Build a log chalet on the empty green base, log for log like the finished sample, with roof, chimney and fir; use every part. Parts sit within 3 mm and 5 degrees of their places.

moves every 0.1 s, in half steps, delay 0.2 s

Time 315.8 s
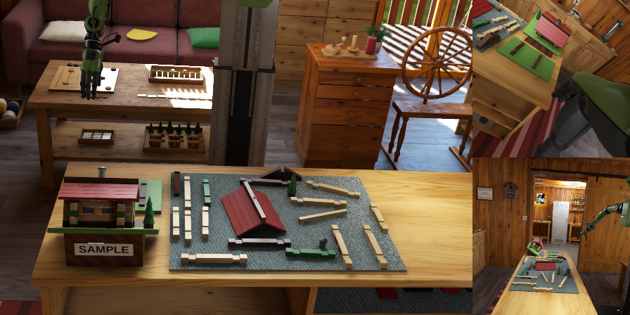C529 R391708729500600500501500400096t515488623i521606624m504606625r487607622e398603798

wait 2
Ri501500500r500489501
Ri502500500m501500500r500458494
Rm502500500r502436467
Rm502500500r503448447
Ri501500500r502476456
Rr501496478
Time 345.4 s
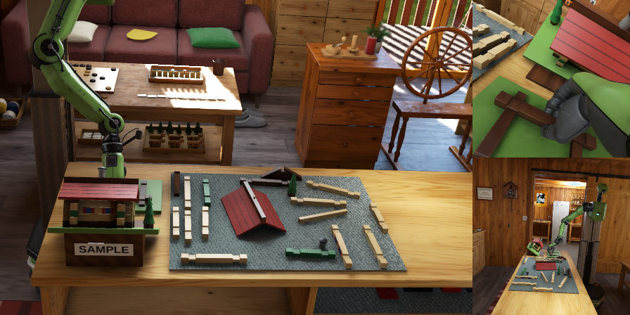C529 R432751627514599499506498400013t515531625i523559626m506560625r490543555e370654666

Rt500506498i499495498m500498499
Rt500499500i500499500m500499500
Rt500498500i500501500m500502500
Rt500497500i500503500m500503500
Rt500497500i500503500m500504500
hold
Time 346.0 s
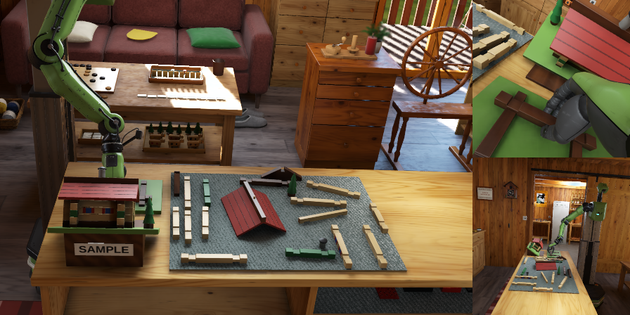C529 R431751627514599499506498400016t515530625i524561626m506561625r490543555e370654666

Rt500497500
Rt500497500
R500492500t500493500i500505499m500505500r500499503
R501478501497500500500m500506500r500497506
R507462505494498500500t500498500i500504500m500503501r500498508
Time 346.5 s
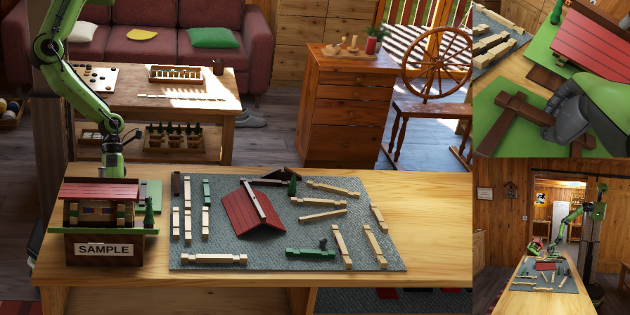C529 R431751627514599499506498400020t515528624i524563626m506564625r490543555e370654666

R512452511493498501500t500502500r500498506
R533448524491498505500t500503500m500498500r500500505
R557450545491500508500
R572452559492500510500
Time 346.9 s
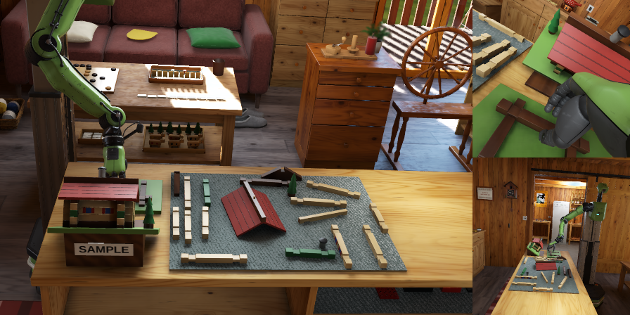C529 R433744628514599496507495400029t515524624i524568626m506569626r490540563e369648662

R572454562495502510500t500501500
R561460553497502508500
R541470539500502506500
R522482521500500503500
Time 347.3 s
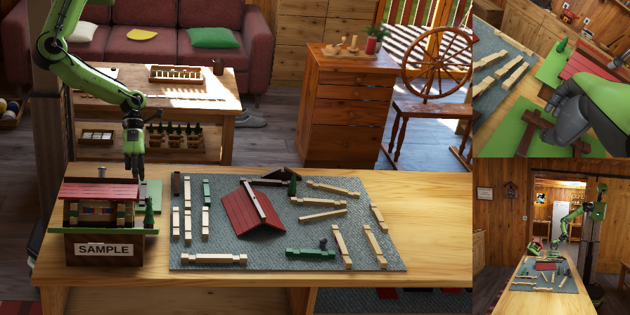C529 R446734639508599490507489401027t515526624i524568626m506567625r490540566e375653664

R508494509
hold
hold
hold
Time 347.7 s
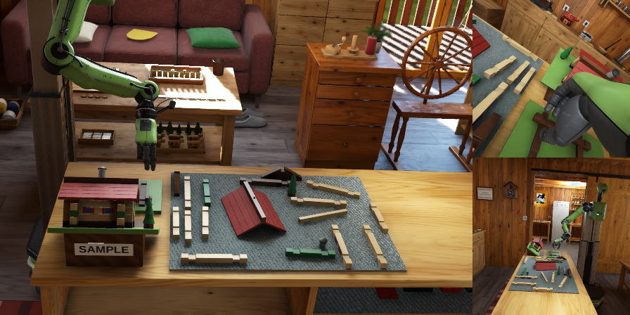C529 R451729644505599490507489401026t515526624i524568626m506567625r490540566e378656666

B504500501
B515500503
R501500501 B531500507
B545500510
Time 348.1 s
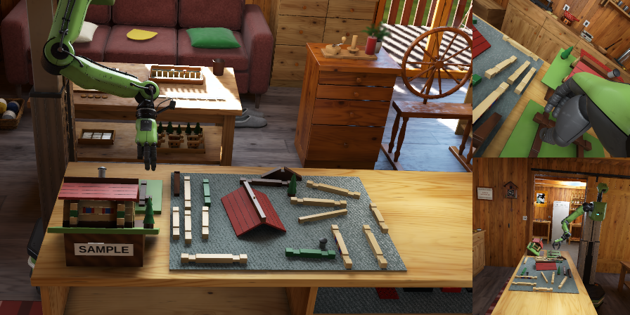C529 R452729644505599490507489401026t515526624i524568626m506567625r490540566e379656666

B554501513
B556501513
B552501511
B542500508
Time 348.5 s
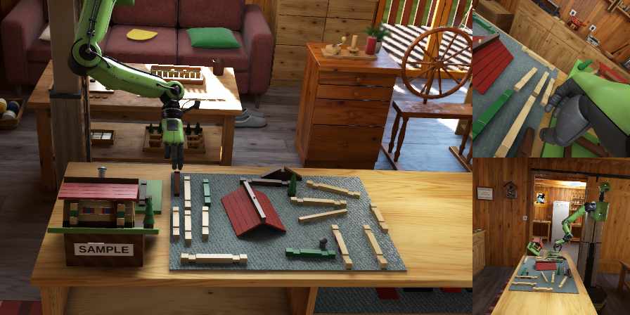C529 R476730649505599490510489401026t515526624i524568626m506567625r490540566e398656668

B528500506
B513500502
B512500499
B523500494
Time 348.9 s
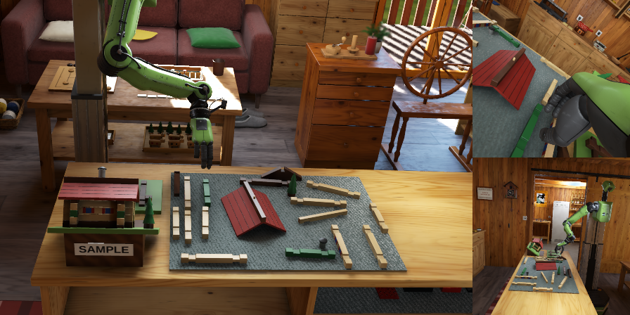C529 R494730653505599490512489401026t515526624i524568626m506567625r490540566e419656671

B540500491
B551500489
B556499488
B554499487
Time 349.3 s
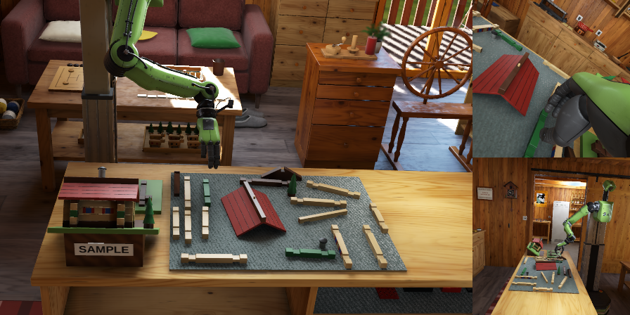C529 R502729653506599490511489401026t515526624i524568626m506567625r490540566e427656672

B546500490
B533500495
B516500496
R497498500500500500500
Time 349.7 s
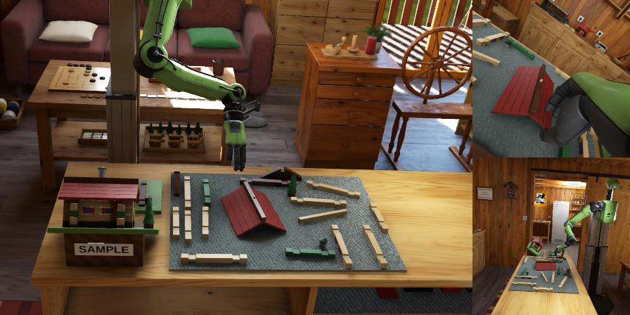C529 R520730653504599490508489401026t515526624i524568626m506567625r490540566e446656674

hold
hold
R500500500
hold
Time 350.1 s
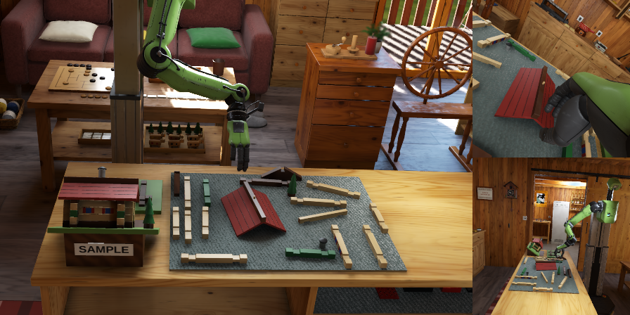C529 R522729653505599490507489401026t515526624i524568626m506567625r490540566e449656675

hold
hold
hold
R508508509503502500500
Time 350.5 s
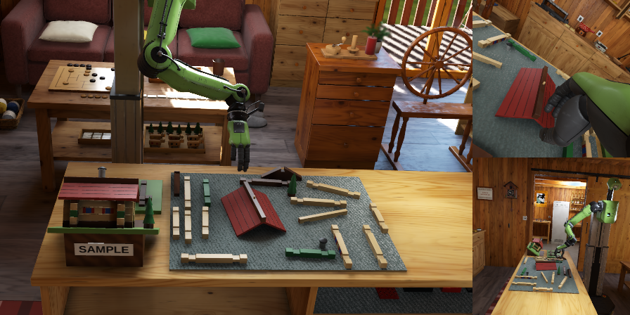C529 R522730653504599490507489401026t515526624i524568626m506567625r490540566e449656675

R522516518507504502500
R537528532511506503500
R547536543515508505500
R551538553518506505500
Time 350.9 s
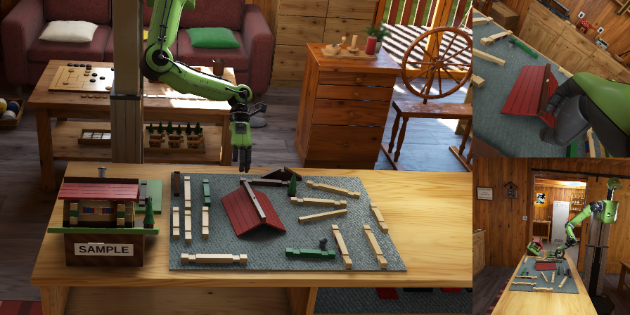C529 R525732655503600493505493400026t515526624i524568626m506567625r490540566e451659677

R550536555518504505500
R533530540514502504500
R519524524508500500500
R508514509
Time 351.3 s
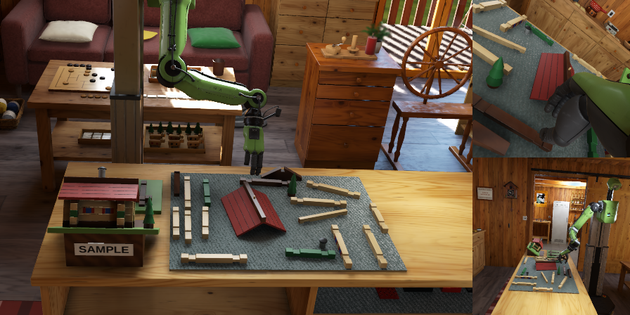C529 R535740667500600505501505400026t515526624i524568626m506567625r490540566e461670688

R503504503
R500500500500500500500
hold
R500502500
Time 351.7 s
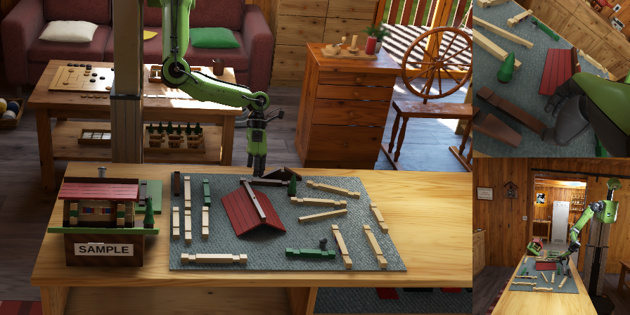C529 R537742668500600507502507400026t515526624i524568626m506567625r490540566e464672692

R500516500503500500500
R501530499
R501540499506500500500
R501538499
R500532500504500499500
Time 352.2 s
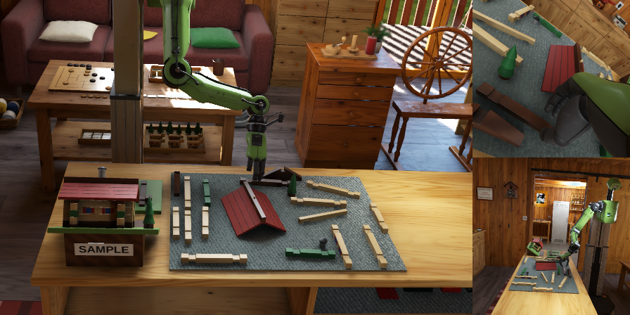C529 R537745668499600509502509400026t515526624i524568626m506567625r490540566e465672693

R500522500t500504500i500495500m500496500
R500512500t500505500i500494500
Rt500505500i500494500m500496500
Rt500504500i500494500m500496500
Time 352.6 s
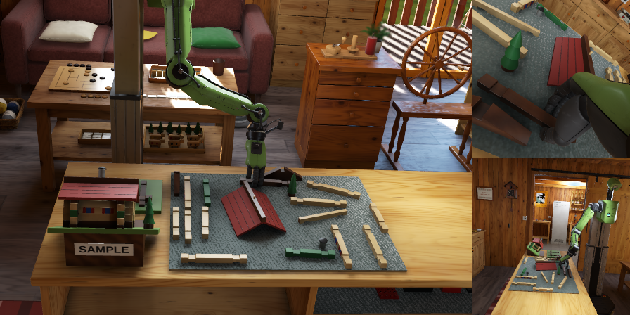C529 R537752668500599512502512401025t515527624i524567626m506566625r490540566e467674695

Rt500504500i500494500m500496500
Rt500500499i500499499m500495500
Rt500505499i500497499m500499500
Rt501510497i499495498m500498498r500500498
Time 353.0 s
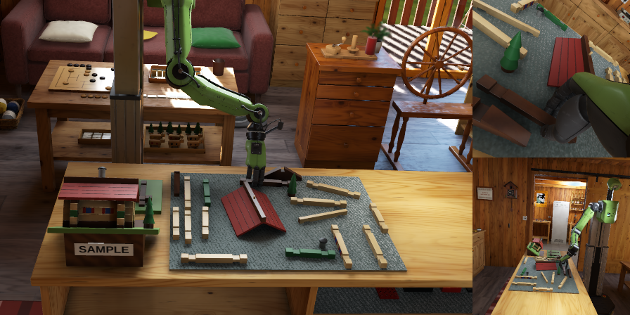C529 R537752668500599512502512401015t515530625i524561626m506561625r490540566e467674695

Rt501516496i499493498m500497498r500500497
Rm500495498
R499500501i499492498r500500497
R500484503499500501500t501513496m499494498r500500497
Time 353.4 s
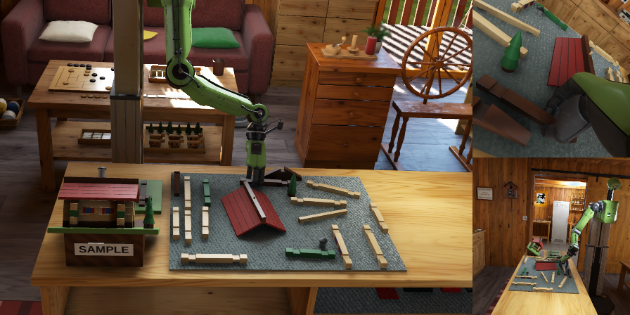C529 R537752668500599512502512401014t515532624i524561626m506561625r490541564e467674695

R497468500496500501500m499494497
R488460492493500501500r500500497
R468462486492500500500
R436468474487498498500
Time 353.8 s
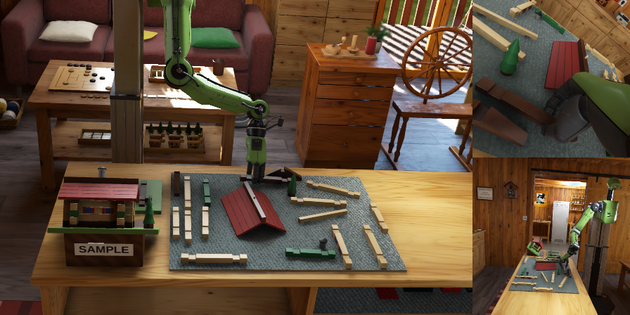C529 R537749668499599510502510401013t515532624i524560626m506561625r490541561e466673694

R404476463485496498500t502513496r500501498
R381476464487492498500
R374474477490488498500
R377472495497484500500i498492497r500501499
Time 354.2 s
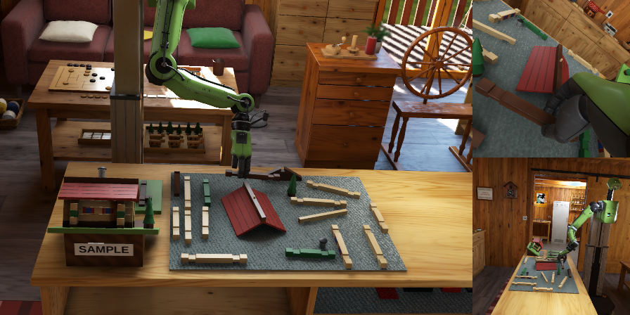C529 R521742661500600500504500400013t515532624i524560626m506561625r490541558e453667685

R389472509501484501500
R417478516504488504500
R445488517504492504500
R473496511
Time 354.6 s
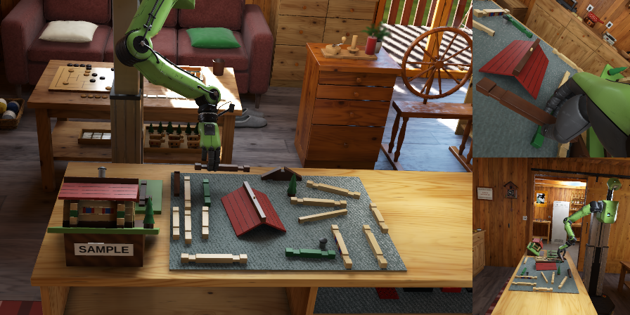C529 R497735660501600498514498401013t515532624i524560626m506561625r490542556e435647672

hold
hold
hold
hold
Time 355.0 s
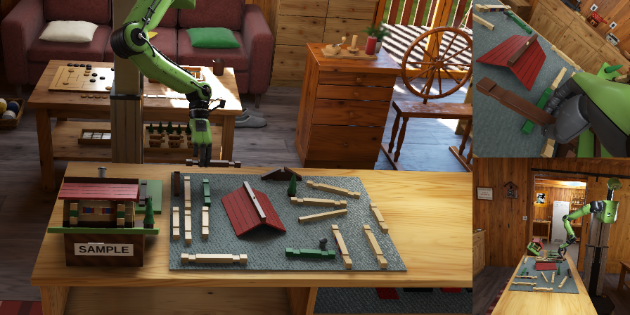C529 R492734662499600500517500401013t515532624i523560626m506561625r490542556e432640669

hold
R497490497499498501500
R495478494496498501500
R492474491496496501500
R490478492496496501500
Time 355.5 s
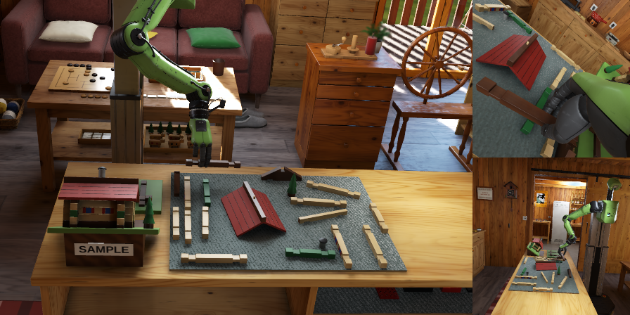C529 R491734662499600499517500401013t515532624i523560626m506561625r490542556e432640668

R493488495
hold
hold
hold
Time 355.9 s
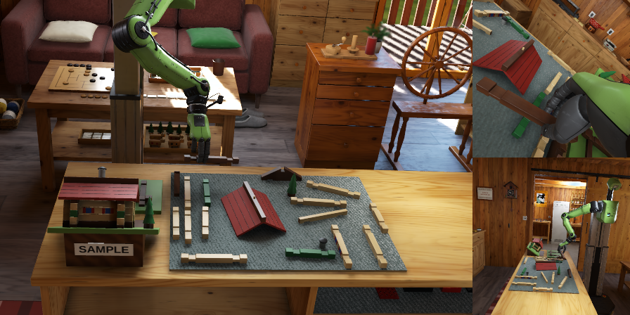C529 R490729660498600496519497402013t515532624i523560626m506561625r490542556e434634664

hold
B499500500
B493500500
B481500500
B467500500
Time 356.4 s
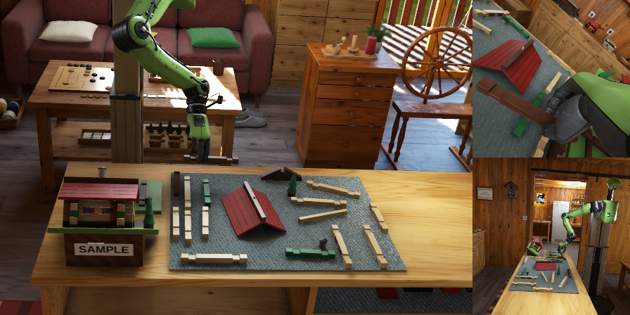C529 R489730660498600496519497402013t515532624i523560626m506561625r490542556e434634664

B455500500
B445500500
B439500500
B436500501
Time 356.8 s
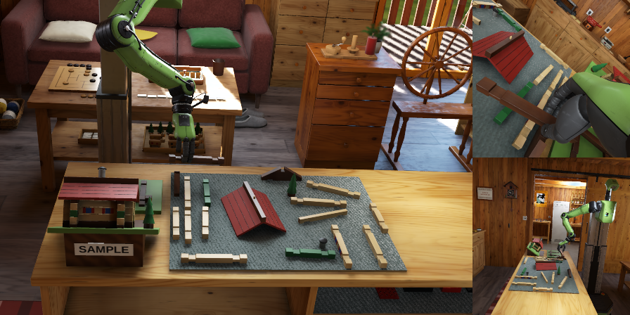C529 R475730659498600496519497402013t515532624i523560626m506561625r490542556e421634663

B436500501
B440500500
B447500500
B457500500
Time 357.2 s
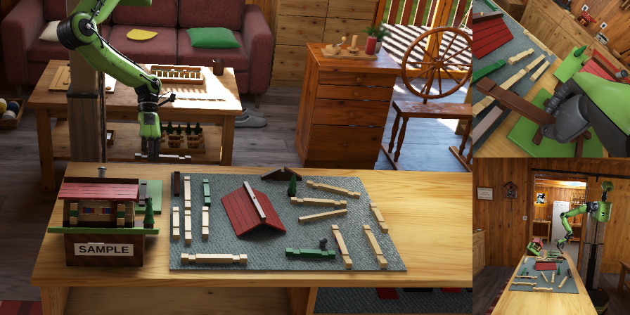C529 R448730656498600496519497402013t515532624i523560626m506561625r490542556e396634661

B469500500
B483500500
hold
hold
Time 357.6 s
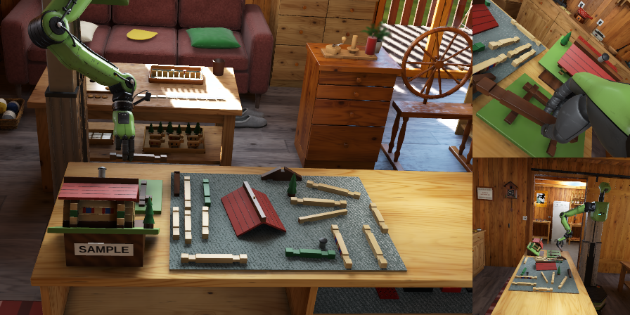C529 R431729655499600497519497402013t515532624i523560626m506561625r490542556e377634659

hold
hold
hold
R489510491503502497500
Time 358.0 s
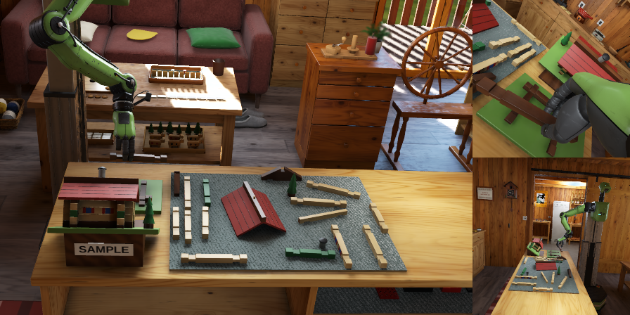C529 R432730655498600496519497402013t515532624i523560626m506561625r490542556e376634659

R480524481506506495500
R465542467510510493500
R455556460513514491500
R459560467513514491500
